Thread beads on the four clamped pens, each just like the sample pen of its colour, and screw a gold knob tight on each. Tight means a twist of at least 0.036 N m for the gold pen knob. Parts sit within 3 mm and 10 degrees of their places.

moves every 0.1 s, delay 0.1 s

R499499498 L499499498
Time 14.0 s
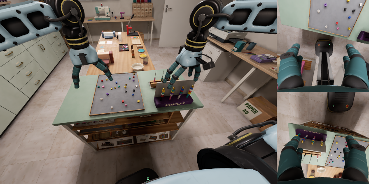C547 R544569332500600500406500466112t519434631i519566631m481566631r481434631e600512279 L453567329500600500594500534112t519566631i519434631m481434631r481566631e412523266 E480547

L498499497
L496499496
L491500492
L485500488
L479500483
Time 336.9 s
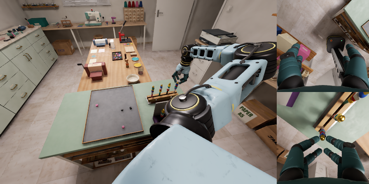C546 R573616390502600503414500550015t518484630i519515630m481510629r481490628e586539316 L381566215500600500558500581112t519566631i519434631m481434631r481566631e404539148 E446546

R490499500500431500500m500505502r500495502
R489499498501430500500i500501501m500504502r500496502
R490499496501429500500r500497501
R491499494500429500500e503505496
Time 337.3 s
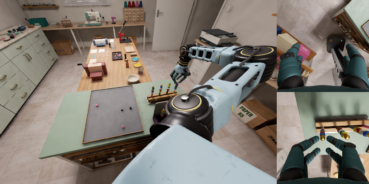C546 R569616390499600504404500470018t518483631i519517631m481516631r481485631e586542316 L381566215500600500558500581112t519566631i519434631m481434631r481566631e404539148 E446546

R493499492500429500500e503506497
R494500490500429500500e504507496
R496500489500430500500
R498499488500430500500
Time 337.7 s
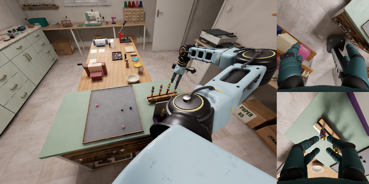C546 R566616388497600501460500408018t518483631i519517631m481517631r481483631e587543315 L381566215500600500558500581112t519566631i519434631m481434631r481566631e404539148 E446546

R500499488501429500500
R503499488501429500500e505504493
R506499489500429500500e505504492
R507499490500429500500e504504494
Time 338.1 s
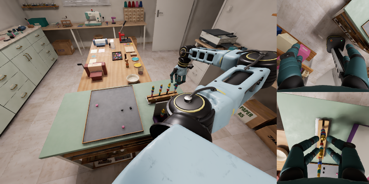C546 R567616384497600499543501410018t518483631i519517631m481517631r481483631e589544313 L381566215500600500558500581112t519566631i519434631m481434631r481566631e404539148 E446546

R508499492500429500500e503503495
R510499494500429500500e503503495
R511499496500430499500e502503497
R511499498500430500500e501502499
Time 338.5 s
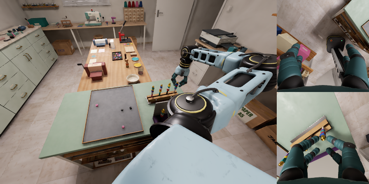C546 R569616382499600497597500474018t518483631i519517631m481517631r481483631e590545311 L381566215500600500558500581112t519566631i519434631m481434631r481566631e404539148 E446546

R511500500500429500500e501503499
R511499502500430500500e501504499
R509499504500434500500
R507499505501441500500
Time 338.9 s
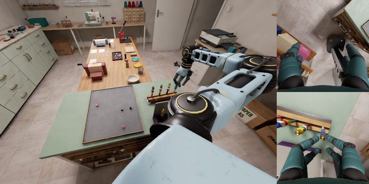C546 R573616382502600497583500556018t518483631i519517631m481517631r481483631e590546311 L381566215500600500558500581112t519566631i519434631m481434631r481566631e404539148 E446546

R505499505501453500500
R504499504500465500500
R502499502500479500500
hold
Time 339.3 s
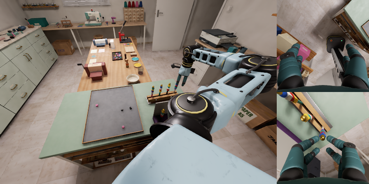C546 R575616384503600499542500591018t518483631i519517631m481517631r481483631e590547312 L381566215500600500558500581112t519566631i519434631m481434631r481566631e404539148 E446546

hold
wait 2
R501500498t500506500i500494500m500495500r500504501
hold
Rt500506500i500494500m500495500r500505500
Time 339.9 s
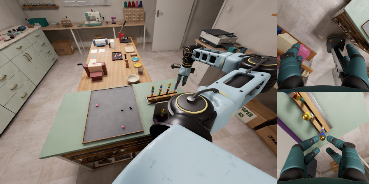C546 R575616384503600499537500593015t518485631i519516631m481516631r481484631e590547312 L381566215500600500558500581112t519566631i519434631m481434631r481566631e404539148 E446546

Rt500500499i500494500m500495500r500506500
R500500499i500499500m500495500r500506500
Ri500499499m500495500r500506500
Rm500495500r500505500
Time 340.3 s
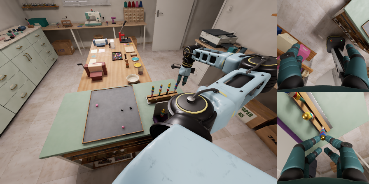C546 R575616384503600499537500593010t518487631i519513632m481509631r481490631e590547312 L381566215500600500558500581112t519566631i519434631m481434631r481566631e404539148 E446546

Rt500505499i500489496m500493497r500507497
Rt500510496i500481492m500486492r500514492
R501499498500501500500t500514494i500476488m500481488r500519488
R500499497500508500500m500482489
R499499496500518500500e501501498
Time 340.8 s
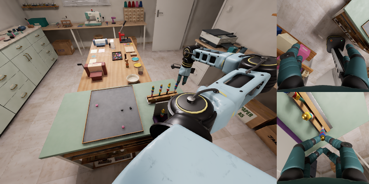C546 R575617384503600499538500593007t518488630i519511631m481505630r481495630e590547312 L381566215500600500558500581112t519566631i519434631m481434631r481566631e404539148 E446546

R498499494500532500500e501500498
R496499493500543500500e501500498
R494499492500554500500e501499498
R492499493500561500500e501498497
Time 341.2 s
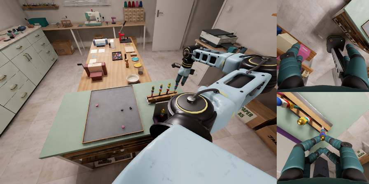C546 R574617383502600498566500576006t518488630i519511631m481505630r481495630e590547311 L381566215500600500558500581112t519566631i519434631m481434631r481566631e404539148 E446546

R491499494500565500500e500497499
R490499496500567500500e499497501
R489499498500567500500e499498501
R490499501500567501500
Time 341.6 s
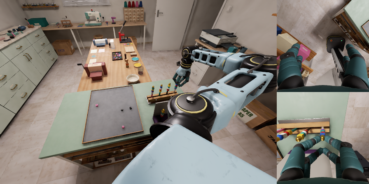C546 R571617381501600497600500509006t518488630i519511631m481505630r481495630e590546311 L381566215500600500558500581112t519566631i519434631m481434631r481566631e404539148 E446546

R490499503500567501500
R491499505500567500500
R493499506500568500500e497498505
R494499508500567500500e497500505
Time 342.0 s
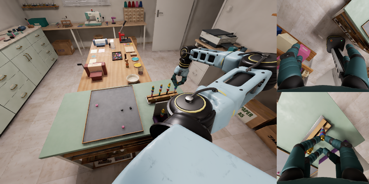C546 R567617383498600497575500434006t518488630i519511631m481505630r481495630e589544312 L381566215500600500558500581112t519566631i519434631m481434631r481566631e404539148 E446546

R496499509501567500500e497499505
R498499509501567500500e497498505
R501499509501567500500e496496506
R503499509500567501500e496497506
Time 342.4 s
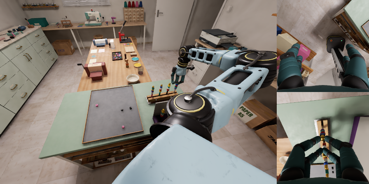C546 R566617386497600500503500400006t518488630i519511631m481505630r481495630e588544314 L381566215500600500558500581112t519566631i519434631m481434631r481566631e404539148 E446546

R505499509500567501500e496497505
R507499508500568500500e497498504
R509499506500568500500e497497504
R510499504500567500500e498496502
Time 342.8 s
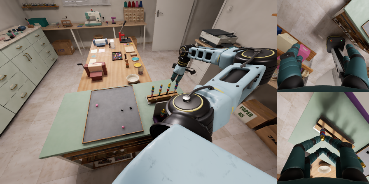C546 R567617389497600502429500429006t518488630i519511631m481505630r481495630e587543316 L381566215500600500558500581112t519566631i519434631m481434631r481566631e404539148 E446546

R511499502501567500500e498495502
R511499500500566500500e498494501
R511499498500562500500e499494499
R509499496500556500500e500495498
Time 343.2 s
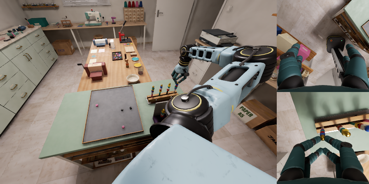C546 R571617391500600504400500503006t518488630i519511631m481505630r481495630e586541316 L381566215500600500558500581112t519566631i519434631m481434631r481566631e404539148 E446546

R507499495500545500500
R505499495500534500500
R503500497500520500500
hold
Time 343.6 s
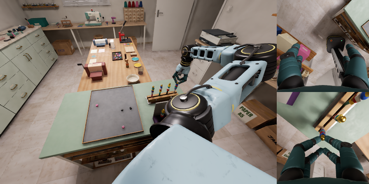C546 R573617390502600503418500558006t517489630i519511631m481505630r481495630e586540316 L382566215500600500558500581112t519566631i519434631m481434631r481566631e404539148 E446546

hold
R499499497
hold
Rt501509496i499483493m500487493r500514493
R499498497t500503499i500494498m500495498r500505498
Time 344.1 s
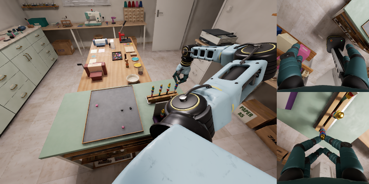C546 R574617390502600503424500565006t518489630i519511631m481505630r481495630e586539316 L381566215500600500558500581112t519566631i519434631m481434631r481566631e404539148 E446546

R499497497t500499500i500501500m500501500r500499500
R499490497t500497500i500503500m500503500r500497500
R499481496500498500500t500495500i500504500m500505500r500495500
R499471489500492500500t501483500i500516499m500519500r500481500
R498465481500484500500t501473501i500526499m500530501r500469501
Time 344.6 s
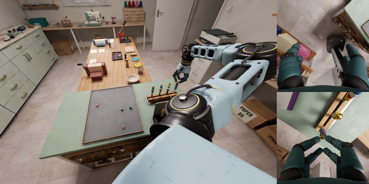C546 R574614389502600503423500564012t518486630i519514632m481509630r481491631e586539315 L381566215500600500558500581112t519566631i519434631m481434631r481566631e404539148 E446546

R496465469500474500500t501476500i500525499m500529500r500470500e513489468
R495467460500466500500t500486500m500520500
R494470454500461500500
R494472453499459500500
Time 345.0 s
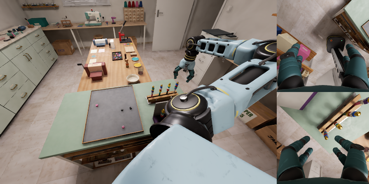C546 R572602381502600504409500542065t518459631i519539631m481538631r481461631e590534305 L382566215500600500558500581112t519566631i519434631m481434631r481566631e404539148 E446546

R494475456499462500500
R495478462499466500500e507500466
R497483471499474500500e506505475
R498488479498481500500e505506483
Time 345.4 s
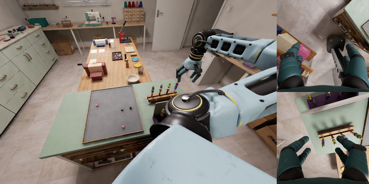C546 R570593366500600505400500497069t518457631i519542631m481543631r481457631e594532291 L381566215500600500558500581112t519566631i519434631m481434631r481566631e404539148 E446546

R499493488e503505492
R499497495499495501500e501503497
hold
R501500499
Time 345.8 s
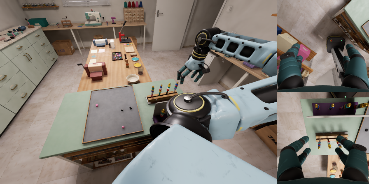C546 R569590361500600504402500481069t518457631i519542631m481543631r481457631e595534286 L381566215500600500558500581112t519566631i519434631m481434631r481566631e404539148 E446546

hold
hold
hold
hold
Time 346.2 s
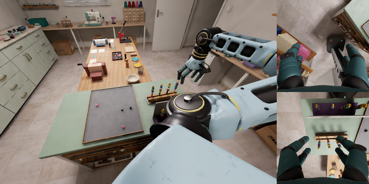C546 R570590361499600504402500480069t518457631i519542631m481543631r481457631e595533286 L381566215500600500558500581112t519566631i519434631m481434631r481566631e404539148 E446546

hold
hold
hold
hold
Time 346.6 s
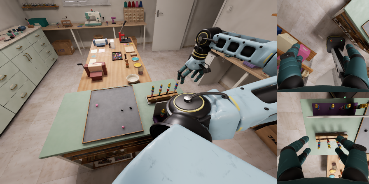C546 R570590361499600504402500480069t518457631i519542631m481543631r481457631e595533286 L381566215500600500558500581112t519566631i519434631m481434631r481566631e404539148 E446546

hold
hold
hold
hold
